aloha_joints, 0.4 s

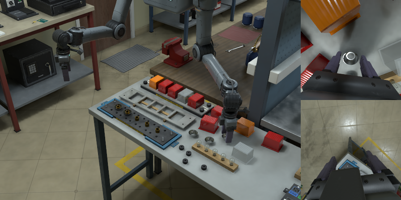R joints 20 1 -2 87 5 -107 35, 540 -246 208, 0 0 -100, -63 -78 0, 94. L joints -6 -6 63 90 -21 -82 -83, 195 539 21, 0 0 -100, 65 76 0, 59. Torso joints 668. Base. Camera 1418 1213 1154, -59 -58 -56, -69 72 -1
[-0.110, -0.102, 1.101, 1.573, -0.368, -1.423, -1.440, 0.62, 0.350, 0.017, -0.039, 1.512, 0.093, -1.862, 0.618, 1.00, 0.668, 0.000, 0.000, 0.000]

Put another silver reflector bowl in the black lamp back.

[-0.109, -0.104, 1.103, 1.578, -0.368, -1.426, -1.439, 0.45, 0.349, 0.017, -0.038, 1.512, 0.093, -1.862, 0.617, 1.00, 0.668, 0.000, 0.000, 0.000]
